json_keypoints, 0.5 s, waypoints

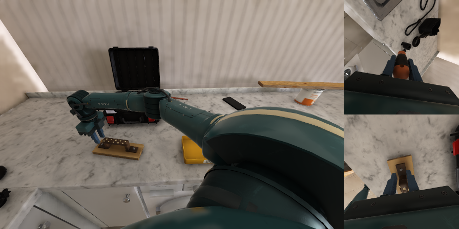R 608 -131 75, 0 1 -100, 55 -83 -1, 26. L 420 272 248, 64 0 -77, 76 -10 64, 32. Base. Head -48 38. Camera 86 -64 524, 53 -59 -61, -74 -67 0
{"right": {"points": [607.4, -132.3, 194.6, 595.0, -111.5, 74.8, 620.5, -150.2, 74.4]}, "left": {"points": [342.6, 271.8, 339.5, 439.9, 269.1, 264.5, 399.9, 274.1, 230.9]}, "base": [0.0, 0.0, 0.000], "head": [-0.839, 0.659]}

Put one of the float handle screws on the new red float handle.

{"right": {"points": [606.1, -130.8, 157.2, 594.4, -109.7, 37.4, 619.5, -148.7, 37.1]}, "left": {"points": [343.0, 271.7, 339.5, 427.9, 270.6, 254.2, 412.7, 272.5, 241.3]}}
